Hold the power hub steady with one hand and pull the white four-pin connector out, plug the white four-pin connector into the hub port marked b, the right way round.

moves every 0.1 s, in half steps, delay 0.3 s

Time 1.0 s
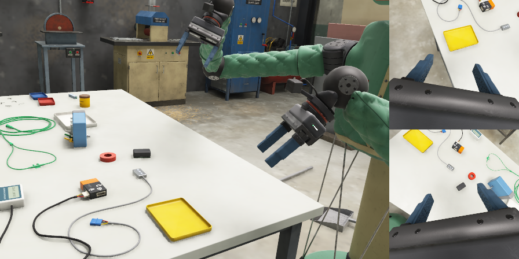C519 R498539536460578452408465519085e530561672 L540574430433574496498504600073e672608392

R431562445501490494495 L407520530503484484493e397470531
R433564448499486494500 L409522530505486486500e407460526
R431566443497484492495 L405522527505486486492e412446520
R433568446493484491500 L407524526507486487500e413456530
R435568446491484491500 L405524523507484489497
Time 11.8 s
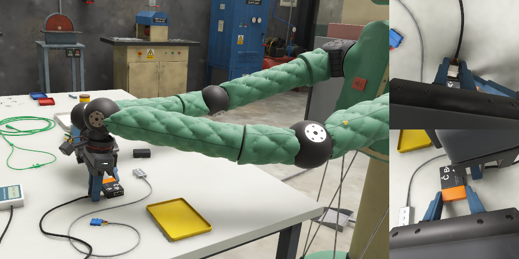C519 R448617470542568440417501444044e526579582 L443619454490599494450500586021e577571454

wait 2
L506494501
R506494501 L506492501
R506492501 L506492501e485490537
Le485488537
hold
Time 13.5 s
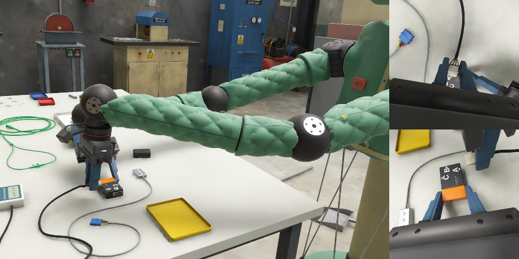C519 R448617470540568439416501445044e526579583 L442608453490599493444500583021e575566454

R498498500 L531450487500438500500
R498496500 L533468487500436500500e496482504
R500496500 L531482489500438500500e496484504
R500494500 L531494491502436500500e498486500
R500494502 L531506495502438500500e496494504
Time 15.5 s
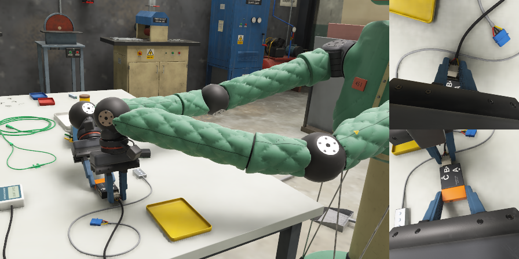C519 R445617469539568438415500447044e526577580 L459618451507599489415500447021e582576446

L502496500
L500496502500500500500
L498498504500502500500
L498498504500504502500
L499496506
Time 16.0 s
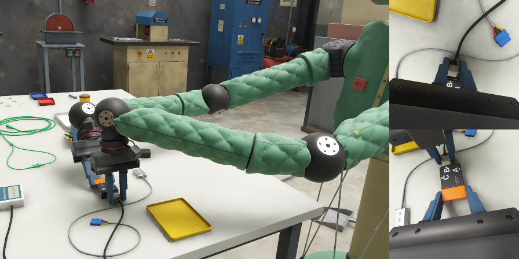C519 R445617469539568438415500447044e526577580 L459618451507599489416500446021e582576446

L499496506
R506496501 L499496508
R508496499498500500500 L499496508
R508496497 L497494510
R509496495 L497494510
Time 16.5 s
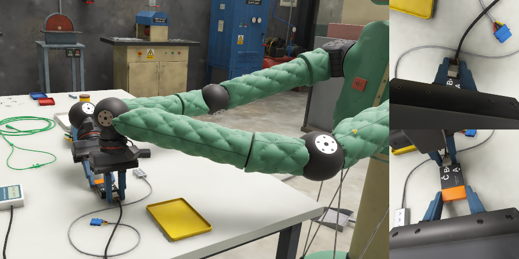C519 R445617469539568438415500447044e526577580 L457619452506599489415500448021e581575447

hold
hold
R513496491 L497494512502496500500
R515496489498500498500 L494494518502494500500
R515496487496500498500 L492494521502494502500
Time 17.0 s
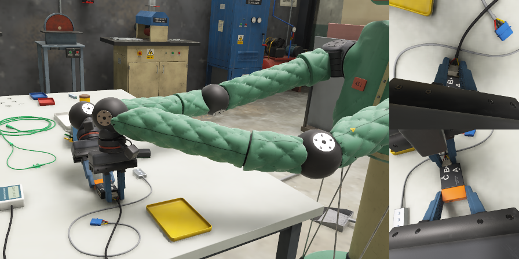C519 R445617469539568438415500447044e526577580 L457619453507599488415500448021e580575448

R517496486 L492494521504494504500
L492492521504502504500
R520494482 L490492521504510504500
L490492521504514504500
L490492519504512504500
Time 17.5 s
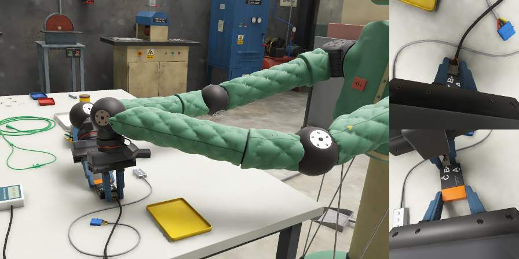C519 R445617469538568437414500448044e526578581 L456619454508599488417500444021e579574450

L492494519504504504500
L494494522506494503500
L496494520504490502500
L496494518504492504500
L494494518504496504500
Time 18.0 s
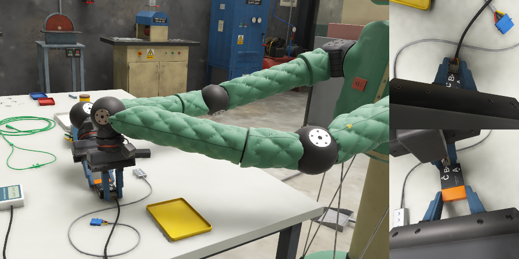C519 R445617469538568437414500448044e526578582 L455619454507599487414500450021e579573450

L495494516504502504500
R515494487 L497492512
R513494495498498498500 L499494506
R508494499500498500500 L502494502
R506494505502496500500 L504494498
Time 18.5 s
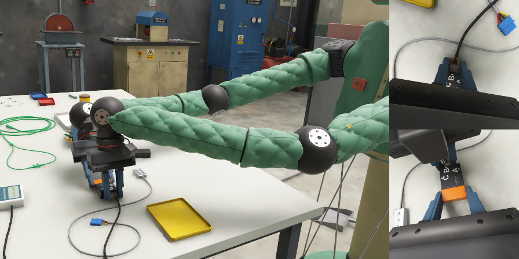C519 R445617469538568437415500448044e526578581 L456619455508599488415500447021e579573451

L504494496
hold
L504496496
R503496506
hold
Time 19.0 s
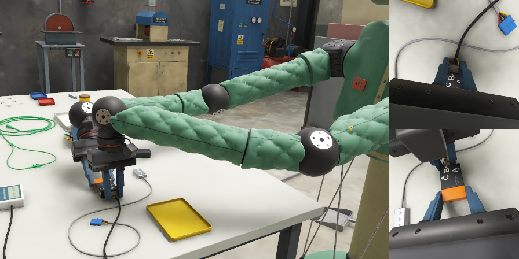C519 R445617469539568438415500447044e526577581 L456619455506599490415500448021e579574449

hold
hold
R506496503500500500500 L502496498
R508496501500500500522 L502496500500500500515
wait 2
R504496500
R504494502 L504494498
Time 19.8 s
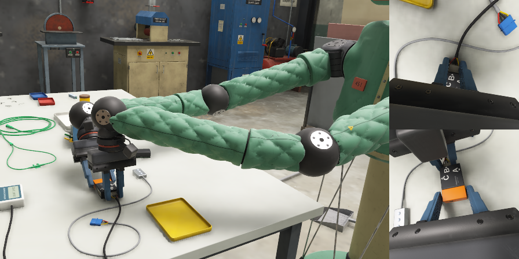C519 R445617469539568438415500447061e526577581 L456619455507599490415500448029e579574449

R499484512 L509480493
R490474523 L514460483500500502500e493488505
R482458539 L522436476499502506500
R479450550502502502500 L531424471499502510519
R481442554503504506500 L537420473498502520500
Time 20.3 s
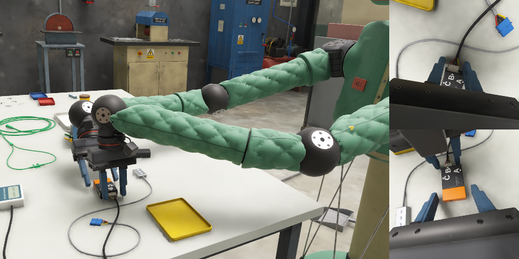C519 R444615470539568438415500447066e526577581 L456616454506599490415500447036e580574449

R487438551505506511500e493486528 L538426481500502526500
R500434542506510517500 L539436488499504532500
R515434532510512519500 L537448493499504534500
R526434520512512521500 L534458499499504532500
R533438513510512521500 L530464501499504530500
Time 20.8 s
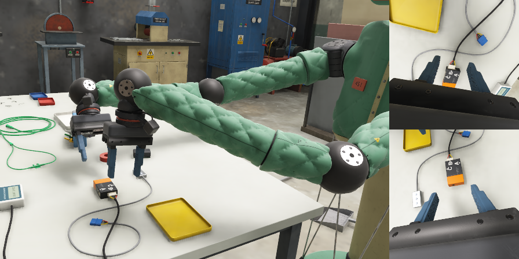C519 R439602483532572439413497450066e522574593 L464598448490599488415485449055e589576433

R533448507508512519500 L526468500497502528500
R528462503507510515500 L520476502498502522500
R516478499 L512486503501502512500e508518501
hold
R502498500 L500500500500500500500
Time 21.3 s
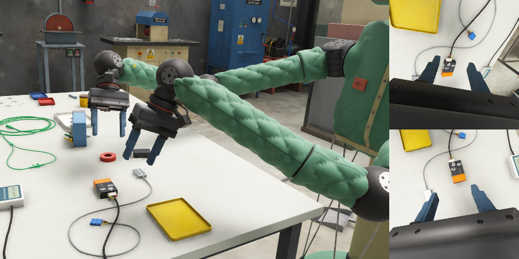C519 R446587487511582443410484459066e520574611 L472588447462592487421461452055e604584419

R502496500500500500500 L500496500
hold
hold
L504496500
hold
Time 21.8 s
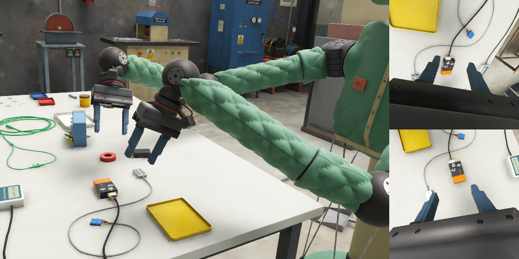C519 R447586487509582444410483460066e520573613 L472587447459590487422458453055e606586418

hold
hold
hold
hold
hold
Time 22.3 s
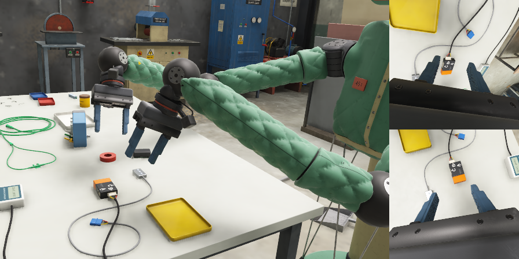C519 R447586487509582444410483460066e520573613 L473587447459590487422458453055e606586418

hold
hold
hold
hold
hold
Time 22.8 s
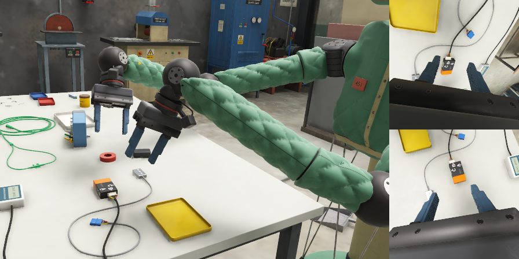C519 R447586487509582444410483460066e520573613 L473587447459590487422458453055e606586418

done
